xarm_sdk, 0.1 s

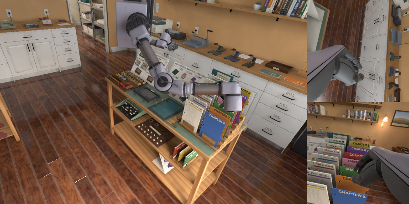R 544 -428 322, -9 56 -82, 82 51 25, 13, tips 15 33 125, 22 61 126, 5 61 125, -11 40 66, -27 38 60. L 405 512 355, 94 29 -18, 33 -58 75, 13, tips 15 -33 125, 22 -61 126, 5 -61 125, -11 -40 66, -27 -38 60. Base. Camera 86 -1233 867, 7 82 -56, 100 -2 8
right.set_servo_cartesian([544.2, -428.1, 322.2, 163.0, -30.5, 130.6])
right.set_gripper_position(116)
right.move_thumb(15.1, 32.9, 124.6)
right.move_index(21.7, 60.8, 125.6)
right.move_middle(5.0, 61.1, 125.2)
right.move_ring(-11.3, 40.0, 66.2)
right.move_little(-27.1, 37.9, 59.9)
left.set_servo_cartesian([404.5, 511.5, 355.1, 103.7, -39.7, 98.5])
left.set_gripper_position(115)
left.move_thumb(15.1, -33.0, 124.5)
left.move_index(21.7, -60.8, 125.6)
left.move_middle(5.0, -61.0, 125.2)
left.move_ring(-11.3, -40.0, 65.7)
left.move_little(-27.1, -37.9, 59.9)
base.move(0.0, 0.0, 0.0)

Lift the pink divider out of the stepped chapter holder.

right.set_servo_cartesian([589.4, -391.6, 322.3, 160.6, -30.5, 130.3])
right.set_gripper_position(117)
right.move_thumb(15.2, 32.9, 124.8)
right.move_index(21.6, 60.6, 125.8)
right.move_middle(5.0, 60.5, 125.8)
right.move_ring(-11.4, 40.4, 66.3)
right.move_little(-27.1, 37.9, 60.0)
left.set_servo_cartesian([404.8, 511.6, 355.1, 103.8, -39.6, 98.3])
left.set_gripper_position(112)
left.move_thumb(15.2, -32.9, 124.6)
left.move_index(21.5, -60.8, 125.6)
left.move_middle(5.0, -60.5, 125.4)
left.move_ring(-11.3, -40.0, 65.6)
left.move_little(-27.1, -37.9, 60.0)
base.move(0.0, 0.3, 0.0)
